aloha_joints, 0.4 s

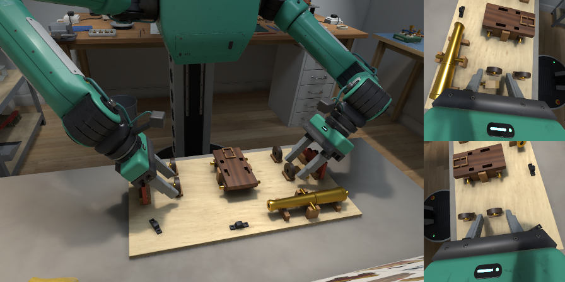R joints -67 134 38 97 -28 37 -82, 602 -227 40, 4 60 -80, 100 -6 0, 52. L joints 53 31 -51 91 -94 79 -48, 620 75 40, -4 -61 -79, -100 6 0, 53. Torso joints 522. Base. Camera 1054 -293 462, -78 27 -57, 30 95 5
[0.919, 0.545, -0.893, 1.594, -1.647, 1.387, -0.835, 0.48, -1.171, 2.342, 0.667, 1.689, -0.494, 0.648, -1.427, 0.48, 0.522, 0.000, 0.000, 0.000]

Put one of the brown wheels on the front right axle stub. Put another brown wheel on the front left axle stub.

[0.911, 0.533, -0.902, 1.587, -1.661, 1.373, -0.836, 0.48, -1.170, 2.374, 0.635, 1.688, -0.442, 0.615, -1.464, 0.48, 0.522, 0.000, 0.000, 0.000]
